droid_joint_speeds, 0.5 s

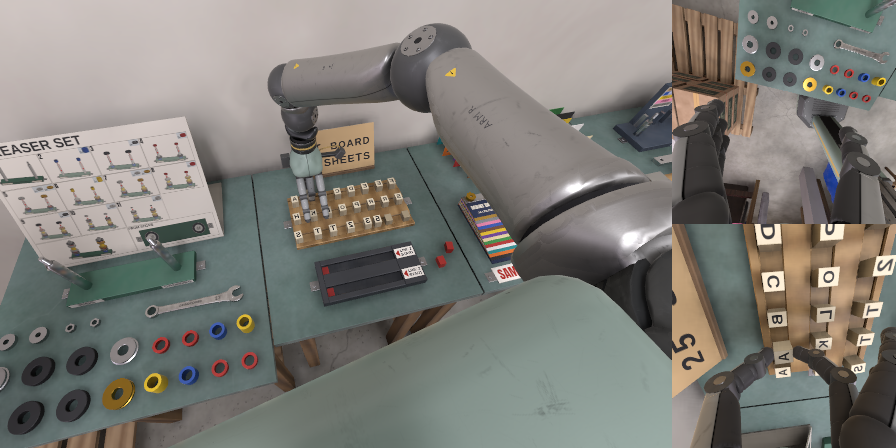R joints 91 12 -124 55 -64 23 -35, 638 -171 877, -8 1 -100, -98 16 8, 19, tips 0 -20 145, 23 102 130, 0 17 146, -23 102 130. L joints 11 129 -5 127 -71 35 -143, 347 445 1177, 0 0 -100, 0 -100 0, 126, tips 0 76 145, 23 -74 147, 0 -74 147, -23 -74 147. Torso joints 799. Base. Head -23 56. Camera 121 -26 1514, 51 -22 -83, -39 -92 0

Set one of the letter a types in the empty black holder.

[0.12, 0.46, 0.14, 0.79, -0.03, -0.33, 0.22, 0.98, 0.000, 0.011, -0.004, 0.000, -0.019, 0.014, 0.000, -0.015, -0.005, 0.000, -0.019, 0.014, 0.00, 0.00, 0.00, 0.00, 0.00, 0.00, 0.00, 0.00, 0.000, 0.000, 0.000, 0.000, 0.000, 0.000, 0.000, 0.000, 0.000, 0.000, 0.000, 0.000, 0.000, 0.000, 0.000, 0.000, 0.00, 0.00]
